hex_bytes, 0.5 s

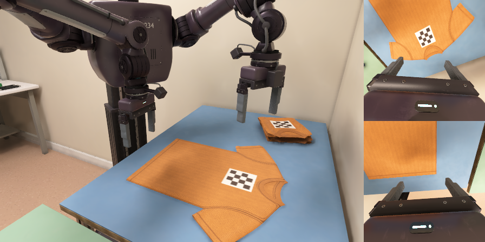R -129 290 615, 0 100 0, -47 0 -89, 110. L 197 195 542, 0 100 0, 85 0 52, 110. Base. Camera 431, 0 37 93, 100 0 0

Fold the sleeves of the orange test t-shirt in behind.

7F07DD8918017F98012E96F17B2948800809DE02E8800800800
